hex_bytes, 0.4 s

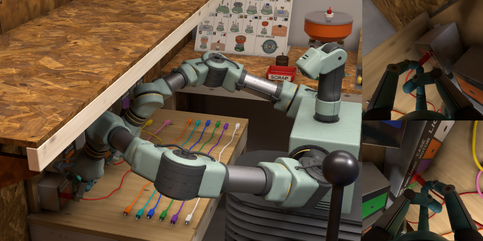R -230 802 1474, -56 83 3, 79 54 -29, 19, tips 0 28 101, 7 10 146, -8 10 145. L -294 798 1280, -44 88 18, -82 -48 30, 22, tips 0 -28 100, 8 -13 145, -7 -11 144. Base. Camera 846, 0 42 91, 100 1 0

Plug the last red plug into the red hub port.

7D78AC7D1800800800FF58008008008008008008008008008047547C9800800800FED8008008008008008008008008008098007FB
